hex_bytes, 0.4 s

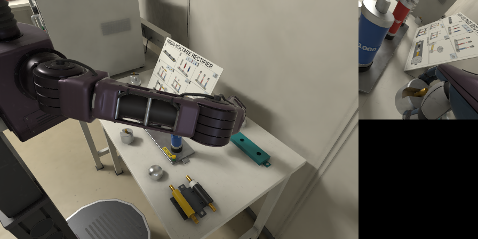R 122 608 638, 1 100 0, -31 0 95, 48, tips 13 11 105, 20 71 105, 5 71 105, -8 33 49, -18 34 44. Base. Camera 701, 0 66 76, 100 1 0

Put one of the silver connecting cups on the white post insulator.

A658CE3FB8057FE45E9738008008008008008007FF80D7FA7FB80C7F67FC8107F3800800800
